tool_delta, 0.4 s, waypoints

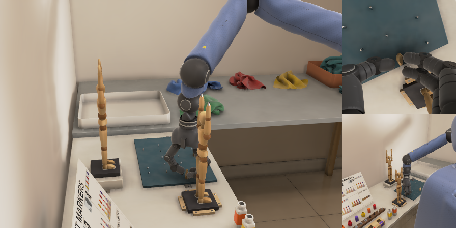R 63 688 1115, -1 100 0, 93 1 -38, 13, tips 0 -19 159, 15 17 160, -15 17 160. Camera 709, 1 39 92, 100 -2 0

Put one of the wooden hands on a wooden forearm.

R499500510500500500499t500502500i500500500m500499500
